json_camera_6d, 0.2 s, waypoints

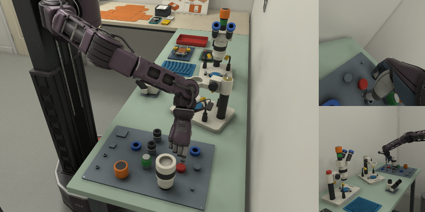R 77 150 792, 2 81 58, -21 57 -79, 28, tips 13 11 104, 13 67 105, 5 37 63, -8 33 56, -18 33 50. Base. Camera 651, 0 -81 -59
{"arm": {"position": [0.077, 0.150, 0.792], "rotation": [0.977, 0.106, -0.182, -0.210, 0.574, -0.792], "gripper": 0.028, "thumb": [0.013, 0.011, 0.104], "index": [0.013, 0.067, 0.105], "middle": [0.005, 0.037, 0.063], "ring": [-0.008, 0.033, 0.056], "little": [-0.018, 0.033, 0.050]}, "base": [0.000, 0.000, 0.000]}

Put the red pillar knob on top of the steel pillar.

{"arm": {"position": [0.069, 0.168, 0.796], "rotation": [0.961, 0.163, -0.225, -0.277, 0.561, -0.780], "gripper": 0.028, "thumb": [0.013, 0.011, 0.104], "index": [0.013, 0.068, 0.105], "middle": [0.005, 0.037, 0.063], "ring": [-0.008, 0.033, 0.056], "little": [-0.018, 0.033, 0.050]}, "base": [0.000, 0.000, 0.000]}
